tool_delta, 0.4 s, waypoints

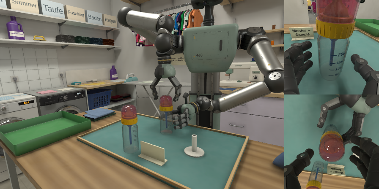R 99 155 729, 1 100 -1, 92 -2 -39, 78, tips 0 -47 145, 23 46 146, 0 49 146, -23 46 146. L 114 266 737, -84 17 -51, -51 0 86, 81, tips 0 50 145, 23 -48 146, 0 -49 147, -23 -48 147. Base. Camera 337, -1 19 98, 100 5 0

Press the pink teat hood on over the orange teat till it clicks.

R500501425500499498508t500495500i500504500m500502500r500504500 L500500441500500501515t500508500i500492500m500493500r500492500 B500501500
